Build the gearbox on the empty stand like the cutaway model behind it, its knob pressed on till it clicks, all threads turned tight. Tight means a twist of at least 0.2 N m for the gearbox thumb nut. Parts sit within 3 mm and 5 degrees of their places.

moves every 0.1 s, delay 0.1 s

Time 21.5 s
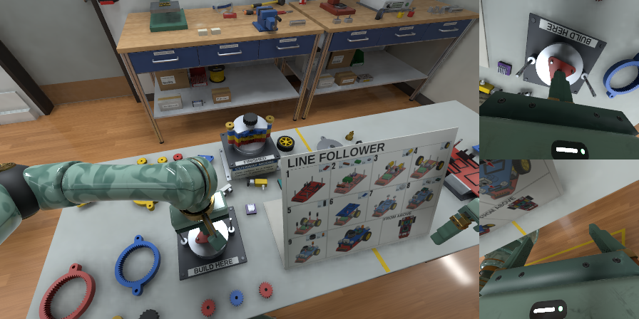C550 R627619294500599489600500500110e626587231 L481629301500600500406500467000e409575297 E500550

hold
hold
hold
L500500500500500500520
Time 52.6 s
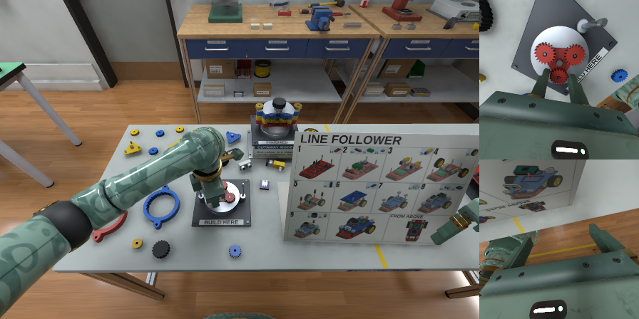C550 R627619294500599489600500500110e626587231 L483634327500600500536500407037e422592290 E500550

L500480500
L500463499
L498450499500499500500
L480456497499492500500
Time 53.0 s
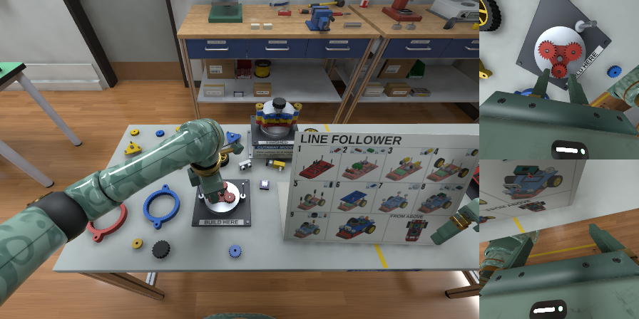C550 R627619294500599489600500500110e626587231 L482626327500600501536501407036e420587294 E500550

L459474494499483500500
L444494493499477499500e450491479
L437507492499474499540e449500467
L435513492499473500540e450501461
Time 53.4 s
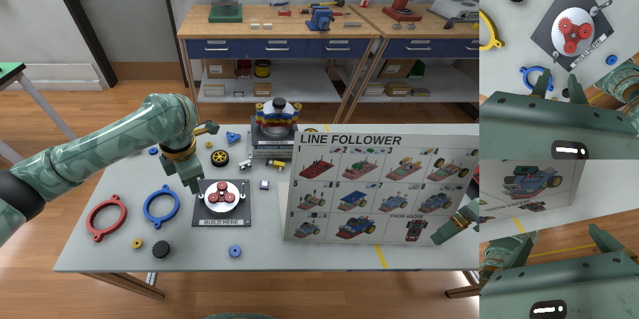C550 R627619294500599489600500500110e626587231 L468614325500600500554500416036e405576294 E500550

L435514492500472500540e454498458
L435514492500473500538
L434514492500473501500
L434514492500473501500
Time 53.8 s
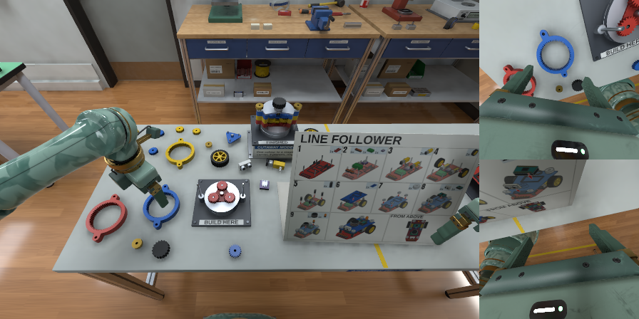C550 R627618294500599489600500500110e626587231 L441619321501600500583500444110e385575276 E500550

L435515492500473500500
L441519493500475500500
L450524494500479500500
L468526496500487500500
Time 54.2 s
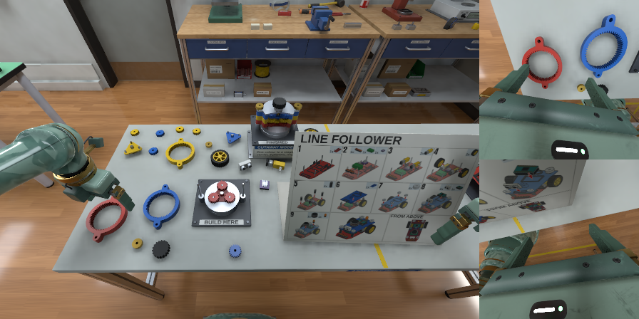C550 R627618294500599489600500500110e626587231 L414626318500600500598500480110e373568259 E500550

L487523498500495501500
L498513500500499501500
L501505500
hold
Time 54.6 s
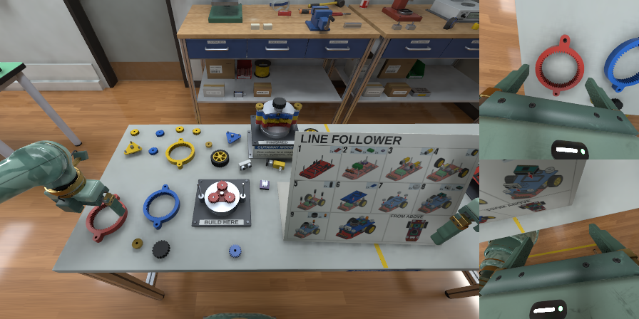C550 R627618294500599489600500500110e626587231 L405636317500600500600500492110e371569254 E500550

hold
L501506498500499500500
L501513497500498500500
L500517498
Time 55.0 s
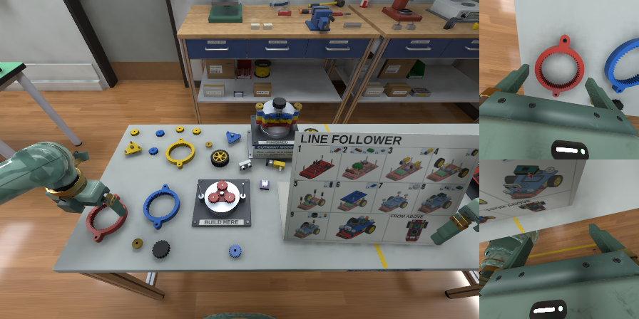C550 R627618294500599489600500500110e626587231 L405636317500600500600500492110e372569254 E500550

L500516499
L501510500
hold
hold
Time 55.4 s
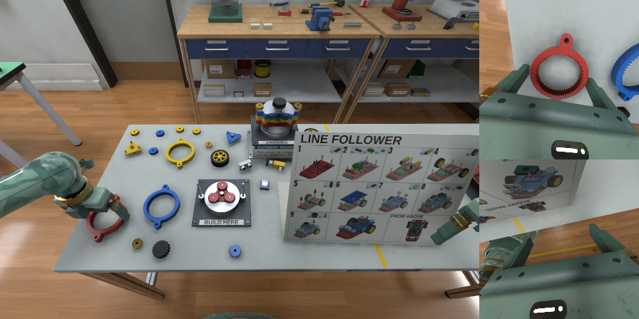C550 R627618294500599489600500500110e626587231 L405643316500600500600500494110e373572254 E500550

L500499499500500500460
L500499499500500500460
L500500500500500500460
L500500500500500500490
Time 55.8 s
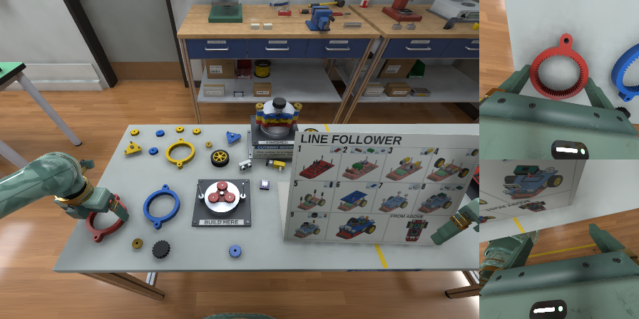C550 R627618294500599489600500500110e626587231 L405643316500600500600500494103e373572254 E500550

L500499500500500500490
L500499500500500500490
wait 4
L500492499
L501482499500499500500
L504466499500497500500
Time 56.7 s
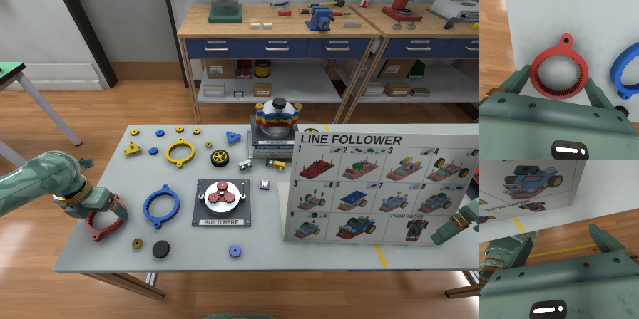C550 R627618294500599489600500500110e626587231 L406641316500600500600500494103e373572254 E500550

L512456498500492500500
L529461494500479500500
L546471490499467499500
L555479488499461499500
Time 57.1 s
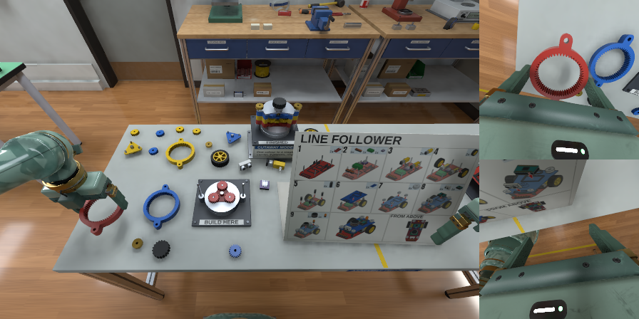C550 R627618294500599489600500500110e626587231 L414625315499600501599500516103e371566256 E500550

L558481488499460499500
L559482488500459499500
L558482488500459500500
L558482488499459500500
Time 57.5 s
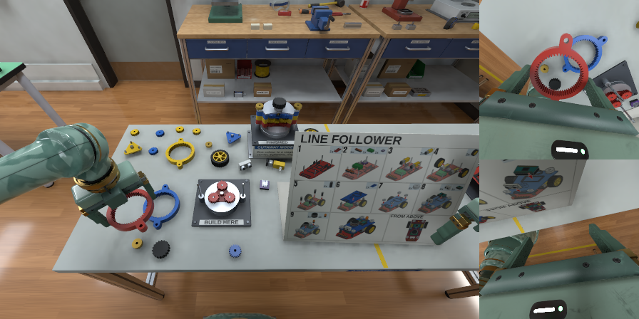C550 R627618294500599489600500500110e626587231 L438617310500600501572500569103e377569268 E500550

L557482489499460499500
L557482488500459499500e538491546
L557483488500459499500
L554489489499462499500
